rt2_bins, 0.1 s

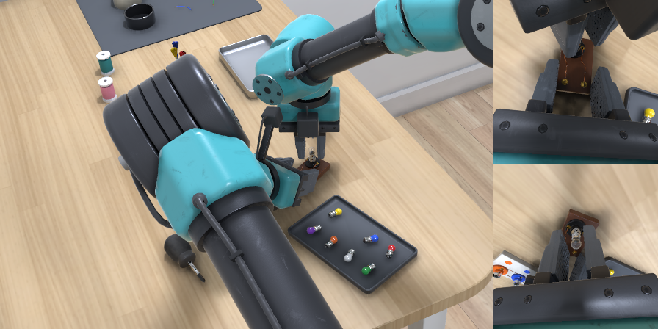R 750 -12 48, 0 -1 -100, -49 -87 1, 21. L 723 28 23, 39 -75 -53, -89 -46 0, 39. Camera -116 383 873, 71 -23 -67, -39 -92 -9

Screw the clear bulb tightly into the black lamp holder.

0 128 128 128 128 128 167 199 128 128 128 128 128 128 170
